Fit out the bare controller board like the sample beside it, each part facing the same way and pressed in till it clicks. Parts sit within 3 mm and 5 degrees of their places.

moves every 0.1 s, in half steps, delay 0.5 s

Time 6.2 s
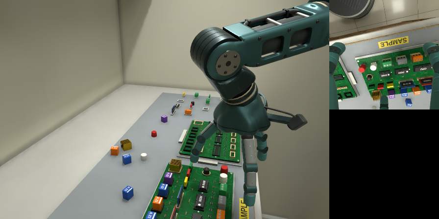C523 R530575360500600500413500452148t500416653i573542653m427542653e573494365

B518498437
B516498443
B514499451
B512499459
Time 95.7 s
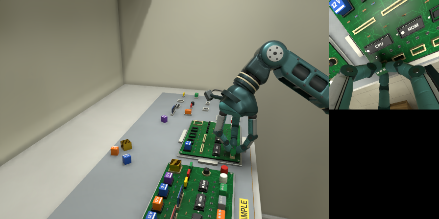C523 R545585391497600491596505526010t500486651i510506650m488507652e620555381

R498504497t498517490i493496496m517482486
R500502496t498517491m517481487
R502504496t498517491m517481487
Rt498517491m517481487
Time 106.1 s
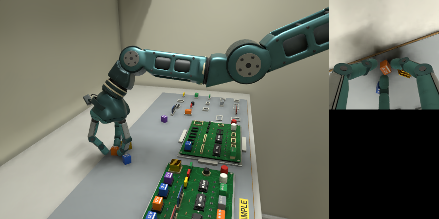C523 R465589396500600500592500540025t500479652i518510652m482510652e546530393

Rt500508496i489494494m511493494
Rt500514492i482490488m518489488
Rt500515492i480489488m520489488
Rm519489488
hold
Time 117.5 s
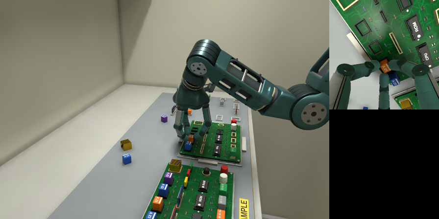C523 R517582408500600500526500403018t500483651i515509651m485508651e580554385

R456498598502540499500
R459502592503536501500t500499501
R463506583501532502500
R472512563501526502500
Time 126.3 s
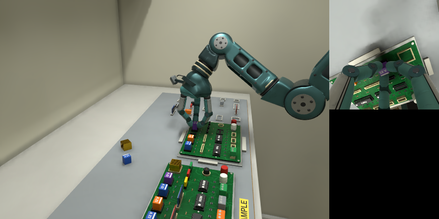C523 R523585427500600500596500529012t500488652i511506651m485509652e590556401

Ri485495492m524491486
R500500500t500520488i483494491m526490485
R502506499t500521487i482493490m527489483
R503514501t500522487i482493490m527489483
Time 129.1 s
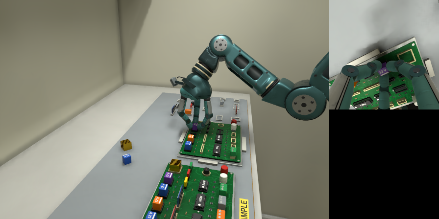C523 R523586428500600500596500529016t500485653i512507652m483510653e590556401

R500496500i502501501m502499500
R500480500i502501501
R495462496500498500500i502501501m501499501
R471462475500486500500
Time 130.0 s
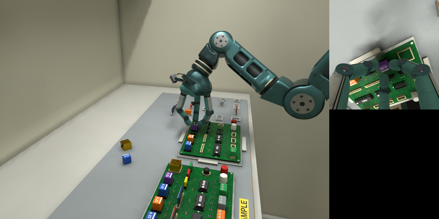C523 R522581427500600500595500530024t500479652i517510652m482510652e587555402

R422496432498462501500
R422498432499464503500
R423500434499464503500
R425504433500464500500
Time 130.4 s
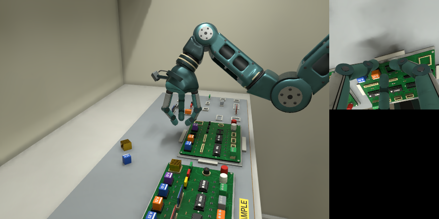C523 R508578414500600500586500552024t500479652i517510652m482510653e575549400

R428504438500466500500
R437506445499470503500
R455510459499476503500
R470512473500484500500
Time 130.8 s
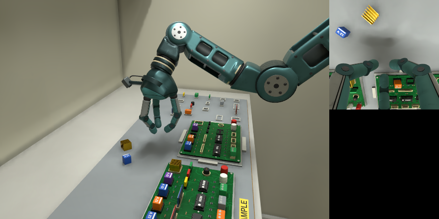C523 R492577401500600500569500572024t500479652i517510652m482510653e562539396

R486508488500492500500
R495502496
hold
hold
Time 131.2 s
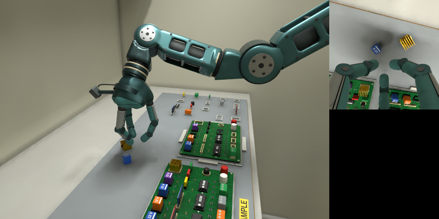C523 R478578388500600500550500586024t500479652i517510652m482510653e550526392

R500516500t500497500i503502500m497501500
R498532501500502500500
R500540500
R500538500
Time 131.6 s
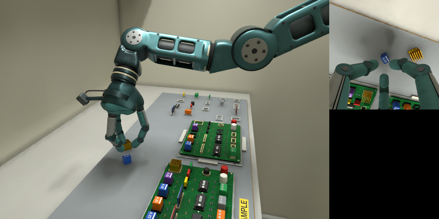C523 R475580386500600500546499589024t500479652i517510652m482510653e548522392

R500530500
R500520500
hold
hold
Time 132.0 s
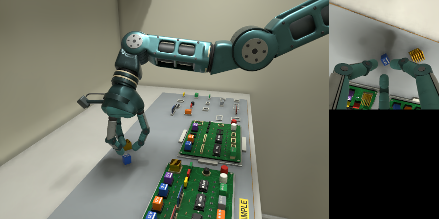C523 R475584386500600500546500589029t500477652i520511652m480511653e548522392

R500500500
hold
Rt500502500i498499500m503498500
Rt500505500i496498500m505497500
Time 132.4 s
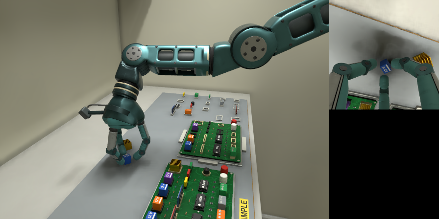C523 R475589386500600500546500589031t500476652i520512652m480512653e547521392

hold
Rt500504500i496498500m505497500
Rt500504500i496498500m505497500
Rt500504500i496498500m505497499
Rt500501500i499500500m502499499
Rt500506497i492495496m509495495
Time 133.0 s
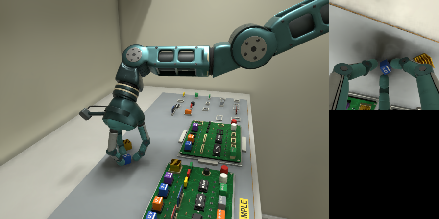C523 R475589386500600500546500589025t500479652i518511652m483510653e547521392

Rt500512494i484491491m517490490
Rt500516491i479488487m521488486
Rt500515492
R500500500t500514493m519489488
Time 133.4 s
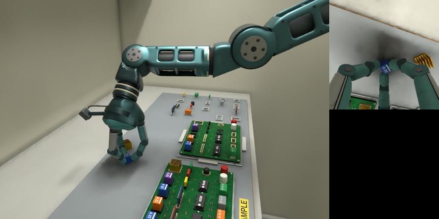C523 R475589386500600500546500589018t500483653i516509653m486508653e547521392

hold
hold
R500480500
R501460502500498500500
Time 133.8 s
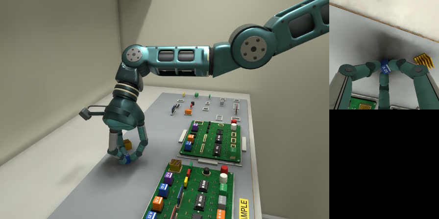C523 R475589386500600500546500589015t500484652i515509652m487507652e547521392

R506444506499482503500
R513444511499462503500
R516454516503442505500i480488487m513493492
R514470520504430507500
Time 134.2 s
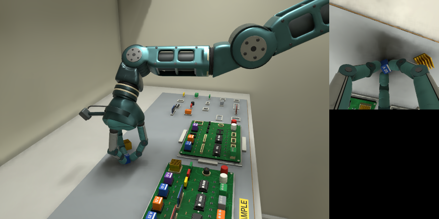C523 R475589386500600500546500589015t500485651i515509652m488507652e548521392

R509482523506424510500
R502486527508424514500i480488487m512494493
R499490529511424514500
R495492531514426515500
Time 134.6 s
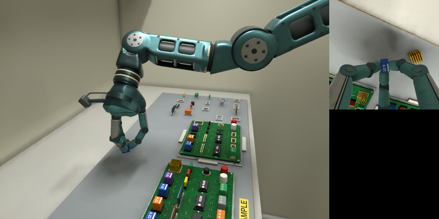C523 R476578387498600500530500595010t500486651i514508652m492505650e548521394

R492494530516426516500i480487487m512494493
R488496530519426517500i480487487m512494493
R488498530521424515500i480487487m512495493
R488500530523426514500i480487486m512495493
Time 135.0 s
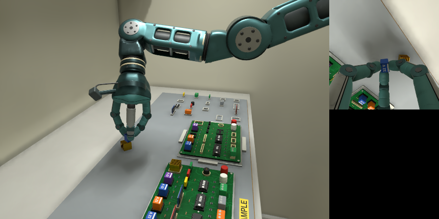C523 R478575392489599502478495597010t500486651i514508652m491505650e544514396

R490500534525426511500t501512493i480486486m512495493
R493500535527426507500t501512493i481486486m512495493
R500498535526426501500t501512494i481486487m512495494
R506500534525426495500t501512494i481486487m512495494
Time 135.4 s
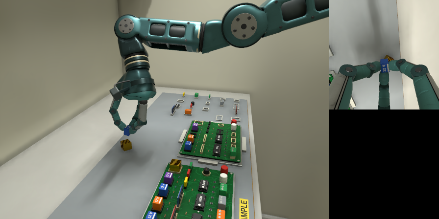C523 R475574399475597505434479572010t500486651i514508652m491505650e542508396

R512496532523426488500t501512494i481486487m512495494
R518496531521426485500t501512493i481486486m512495493
R524496528519426482500t501512493i481486486m512496493
R527498526518426480500t501512493i481485486m512496493
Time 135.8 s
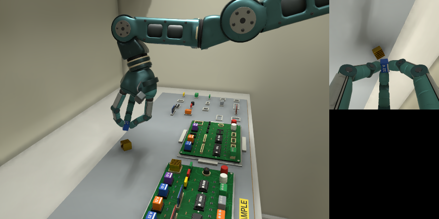C523 R473574406466594506409466525010t500486651i514508651m491505650e542507395

R532498523514426477500t501512494i482486487m512496494
R542502519512426477500t501512494i482486487m511496494
R553504515510426478500t501512494i482485487m511496494
R565506512508424479500t501512494i481485486m511496494
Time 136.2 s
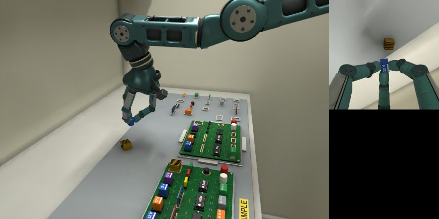C523 R476573413471596504408474471010t500486651i514508651m491505650e542509394

R580506506506424483500t501512494i481485486m511496494
R592506501502424485500t501513494i481485486m511497495
R603510497502422487500t501513494i481485486m511497495
R606512495501422490500t501513494i481485486m511497495
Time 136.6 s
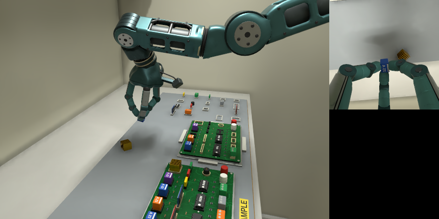C523 R484573417485599501433491426010t500486651i514508651m491505650e547521393

R595524495501432495500t501513493i482485486m511497494
R574536495501446497500t501513493i482485486m511497494
R543542498499468498500t501513493i482485486m510497495
R515538498t501513493i482484486m510497495
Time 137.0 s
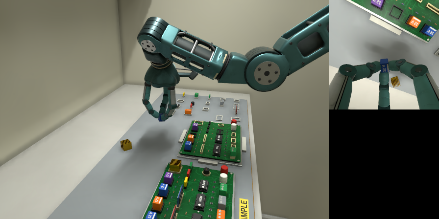C523 R501574418497600500480499402010t500486651i514508651m491505651e563541391

R500524500t501513493i482484486m510497495
Rt501513493i482484486m510498495
Rt501513493i482484486m509498495
Rt502513493i482484486m509498496
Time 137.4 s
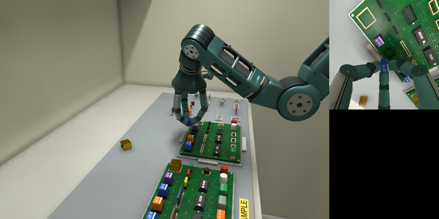C523 R519580417500600500524500403010t500486651i514508651m491505650e581554389

R500500500500498500500t502513493i482484486m509498496
R499500498500488500500t502513493i482484486m509498496
R499500498500480500500t501511494i484485488m506500498
R501498497500474500500t501508496i487487491m504501499
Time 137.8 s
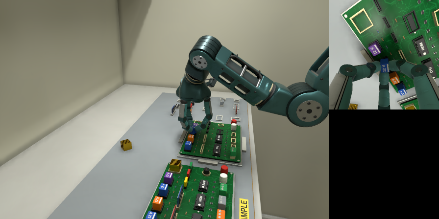C523 R520584417500600500526499403010t500486651i514508651m491505651e583555389

R501498497500472500500t501508496i487487491m504501499
R501498497500472500500t501508496i485486489m504501499
R501500497500472500500t501509496i485486489m505501499
R501500497501472502500t501509496i485486489m505501499
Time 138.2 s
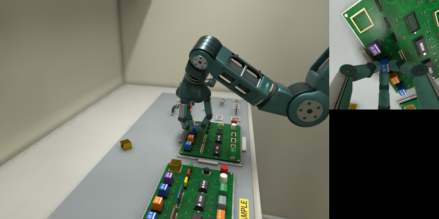C523 R520584417500600500531499405011t500486651i514508651m491505651e583555389

R501500497500476500500t501509495i485486489m505501498
R499498498498484501500t501510495i486486490m505501498
Rt501510495i486486490m504501498
Rt501510495i486486490m504501498
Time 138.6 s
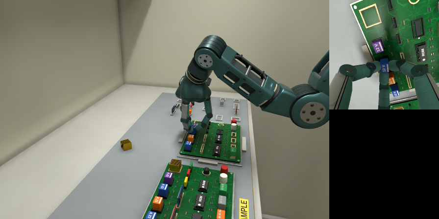C523 R520584416501600500548499413011t500485651i514508651m490506651e586556389

Rt501510495i486486490m504501499
Rt501510495i486486490m504500499
R503504501502496499500t501510495i486486490m504500499
R504506500502490499500t501510495i486486490m504500498
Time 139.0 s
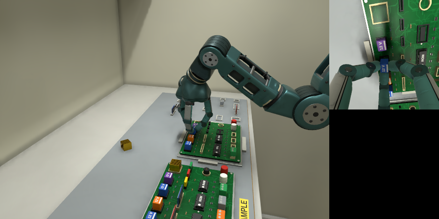C523 R520584416500600499561499421011t500485651i513508651m490506651e587557389

R502506499500492500500t501510495i486486490m504500498
R500504500t501510495i486486490m504500498
R500504500t501510495i487486490m504500499
R500504500t501510495i487486490m504500499
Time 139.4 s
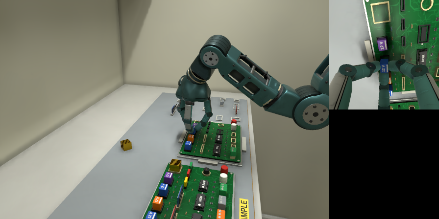C523 R520584416500600499561499421011t500485651i513508651m490506651e587557389

R500504500t501510495i487486490m504500499
R502504499t501510495i487486491m504500499
R502504499t501510495i487486491m504500499
Rt501511494i486486490m505500498
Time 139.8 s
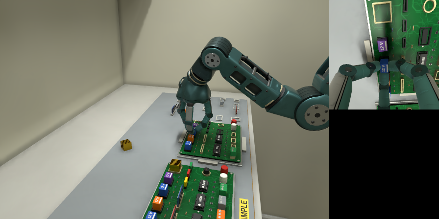C523 R520585416500600500564500423011t500485651i513508651m490506651e588558389

Rt501513493i485485488m507499496
Rt501514492i483484487m509497495
R503504501t501517491i481482485m512496494
R503510501t501518490i480482484m513495493
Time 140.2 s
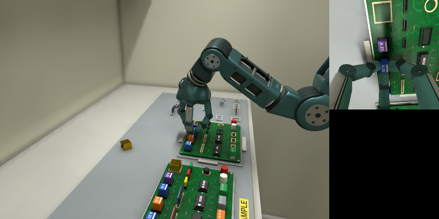C523 R520586416500600500564500423011t500485651i513508651m490506651e589558389

R504516500t501518490i479481483m513495493
R504522500t501518490i480481484m512495493
R505524497t501517490i481482485m511496494
R505530497t501517490i481482485m511496494
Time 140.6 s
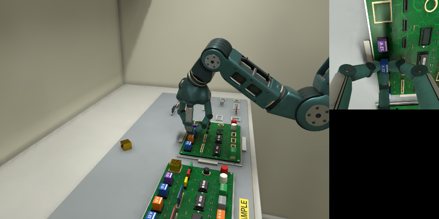C523 R520586416500600500564500423011t500485651i513507650m491505651e589558389

R505534497t500516492i480488488m518490487
R506534499
hold
R506524499
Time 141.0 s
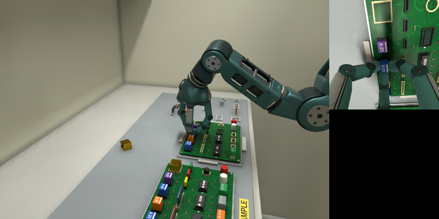C523 R520587416499600500564501423010t500485651i513508650m492505650e589558389

R504514500
R502506499
R500498500
R500496500
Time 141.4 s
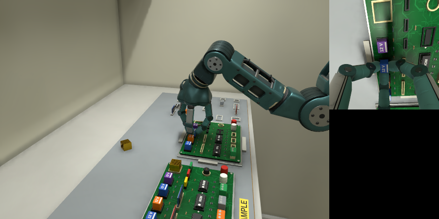C523 R520587416498600500564501423009t500485650i513508650m493504649e590558389

hold
hold
hold
hold
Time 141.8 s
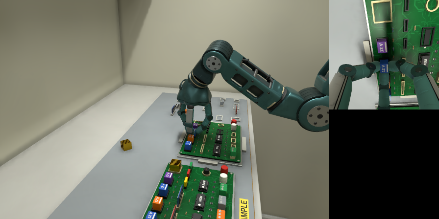C523 R520587416499600500564500423009t500485651i513508650m492504649e589558389

R502508499t500520489i475485482m522487483
R503516498t500520488i474485481m523487482
R506524499
R506532499t500520488
R508538498
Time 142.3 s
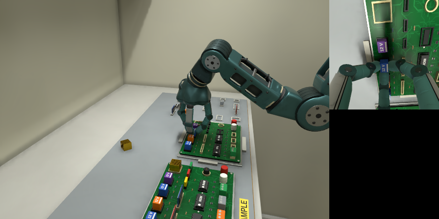C523 R520586416500600500564500423010t500485651i513508651m492505650e589558389

R508544498
R508544498
R508542498
R506532499
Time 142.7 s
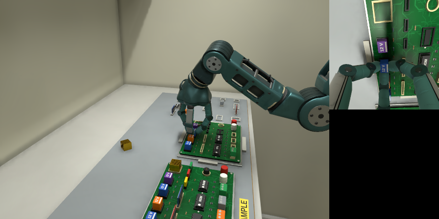C523 R520587416498600500564501423009t500486650i513508650m493504649e590558389

R504520500
R503508501
R501498502
R501496502
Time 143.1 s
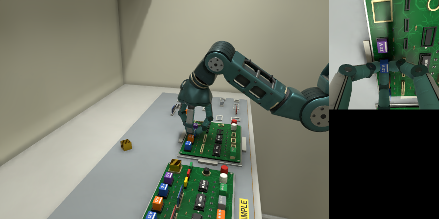C523 R520587416497600500564502423008t500486650i513508650m493504649e590558389

hold
R502498499
hold
Rt500515492i480488487m518490487
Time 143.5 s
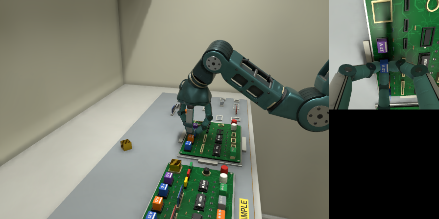C523 R520587416500600499564500423009t500486650i513508650m493504649e589558389

Rt500505498i493496497m506496497
Rt500499500i501500500m499500500
Rt500499500
Rt500499499i501500499m499501499
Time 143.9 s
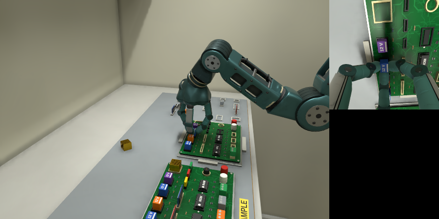C523 R520586416500600500564500423009t500486650i513508650m493504649e589558389

hold
R500498500
R500486500
R500474500
